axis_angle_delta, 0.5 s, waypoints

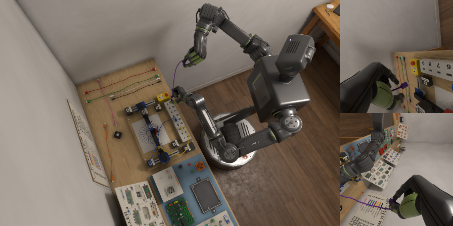R 507 -89 551, 74 20 -64, -25 97 1, 1, tips 16 36 125, 16 58 126, 7 45 65, -10 42 58, -21 41 53. L 555 -87 204, 73 -10 -68, 32 93 20, 13, tips 15 -27 125, 16 -67 126, 7 -43 74, -10 -40 66, -21 -39 60. Base. Camera 705 488 1424, -9 -37 -92, -99 17 3

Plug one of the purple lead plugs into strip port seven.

right position: 0.0 0.0 0.0; rotation: -0.78 0.63 0.05 0.1; gripper: 0.0; thumb: 0.0 0.8 -0.2; index: 0.1 -0.8 -0.2; middle: 0.0 0.0 0.0; ring: 0.0 0.0 0.0; little: 0.0 0.0 -0.1
left position: -0.2 -0.1 -0.2; rotation: -0.40 -0.51 0.76 1.3; gripper: 0.5; thumb: 0.0 -0.6 0.0; index: 0.0 0.7 0.0; middle: -0.1 0.0 -0.1; ring: 0.0 -0.1 -0.1; little: 0.0 0.1 0.0
